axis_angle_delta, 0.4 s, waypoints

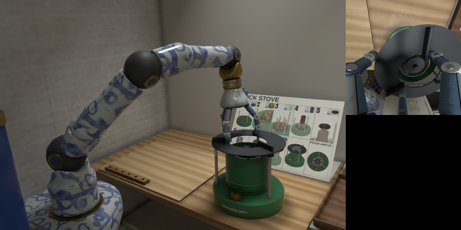R 427 -391 221, -7 -11 -99, -60 -79 13, 113, tips 0 -68 147, 56 28 148, -56 29 148. Base. Camera -467 -661 559, 84 48 -27, 48 -88 -7

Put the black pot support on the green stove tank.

position: 0.0 0.1 -1.2; rotation: -0.81 0.56 0.14 0.3; gripper: 9.8; thumb: 0.0 2.1 0.1; index: -0.9 -1.4 0.0; middle: 1.1 -1.5 0.0
base: 0.0 0.0 0.0
